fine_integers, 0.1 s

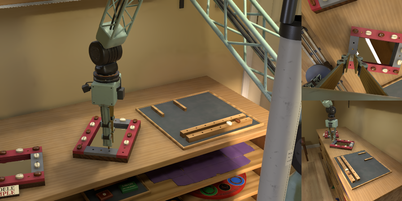R 780 210 867, 0 0 -100, 79 -61 0, 17. Camera -496 745 1681, 79 -44 -43, -48 -88 1
77971,20982,86655,-28151,-13868,-49,1686

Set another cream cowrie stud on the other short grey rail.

77945,20874,85527,-28150,-13878,-14,1162
